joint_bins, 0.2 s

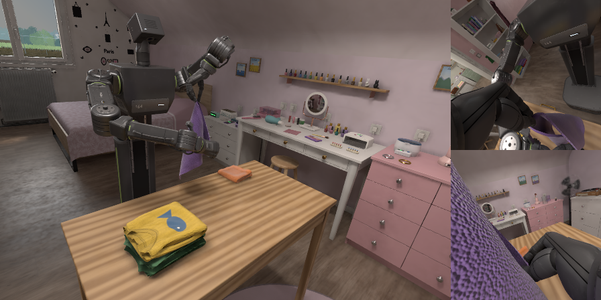R joints 73 18 -85 66 137 -55 -12, 509 81 999, -67 47 -58, 58 82 0, 0, tips 10 29 105, 14 42 105, 3 42 107, -11 39 102, -24 40 92. L joints 131 18 -122 78 163 -80 -85, 469 24 1212, 5 7 -100, 60 79 9, 1, tips 12 -28 106, 15 -42 105, 3 -41 106, -11 -38 102, -23 -40 92. Torso joints 764. Base. Camera 1243 -529 1387, -67 64 -37, 66 74 8

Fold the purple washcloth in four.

132 133 126 136 125 136 135 2 128 128 128 128 128 128 128 128 128 128 128 128 128 128 128 127 136 133 136 122 133 140 1 128 128 128 128 128 128 128 128 128 128 128 128 128 128 128 129 128 128 128
